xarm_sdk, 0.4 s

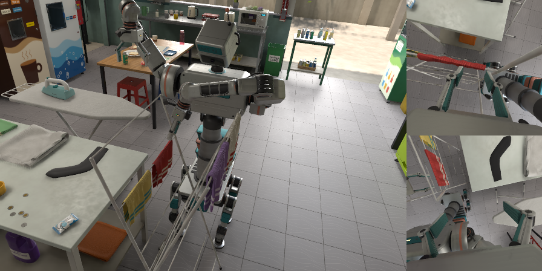R 308 -387 1420, 0 0 -100, 0 -100 0, 144. L 424 -119 1127, 0 -31 -95, -100 0 0, 61. Camera 1616 352 1922, -82 -21 -53, -29 96 7
right.set_servo_cartesian([308.0, -387.2, 1419.7, 180.0, -0.1, -0.1])
right.set_gripper_position(849)
left.set_servo_cartesian([424.3, -118.6, 1127.3, 179.8, -17.8, -89.8])
left.set_gripper_position(359)

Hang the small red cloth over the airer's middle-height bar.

right.set_servo_cartesian([308.2, -387.6, 1419.5, 180.0, -0.1, -0.1])
left.set_servo_cartesian([426.7, -133.7, 1080.6, 179.8, -17.8, -89.7])
